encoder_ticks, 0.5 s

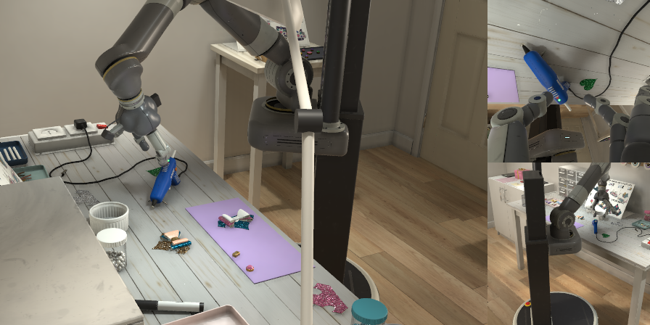R joints -22 42 43 88 -65 109 82, 393 354 867, -16 -43 -89, 72 -67 19, 56, tips 0 -41 176, 30 123 159, 0 38 178, -30 124 157. Torso joints 613. Base. Camera 74 1805 1478, 5 -92 -39, -100 -8 4
1796,2532,2542,3047,1308,3292,2987,56,0,-41,176,30,123,159,0,38,178,-30,124,157,613,0,0,2048

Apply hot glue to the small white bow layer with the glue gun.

1880,2483,2678,3169,1329,3115,2764,56,0,-41,176,30,125,156,0,38,178,-30,125,157,613,0,0,2048
